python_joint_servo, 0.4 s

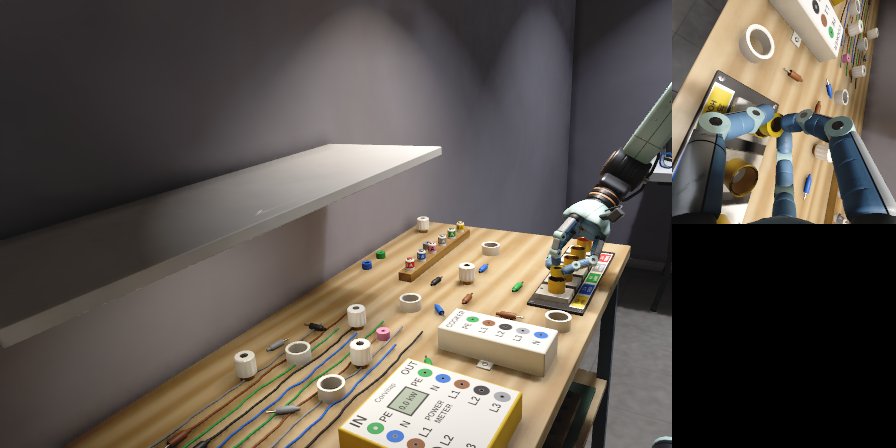R joints 12 -2 141 80 51 -81, 345 117 85, 34 69 -64, 92 -9 39, 14, tips 0 -20 146, 4 2 139, -18 11 146. Torso joints 164. Base. Camera 114 1143 514, 58 -76 -30, -81 -58 -9
arm.servo_j([0.201, -0.040, 2.457, 1.394, 0.892, -1.406])
arm.gripper.move(0.014)
arm.move_thumb(0.000, -0.020, 0.146)
arm.move_index(0.004, 0.002, 0.139)
arm.move_middle(-0.018, 0.011, 0.146)
torso.move(0.164)
base.move(0.000, 0.000, 0.000)

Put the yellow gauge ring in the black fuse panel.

arm.servo_j([0.204, -0.013, 2.468, 1.421, 0.888, -1.452])
arm.gripper.move(0.000)
arm.move_thumb(0.001, -0.008, 0.141)
arm.move_index(0.003, 0.002, 0.139)
arm.move_middle(-0.007, -0.004, 0.139)
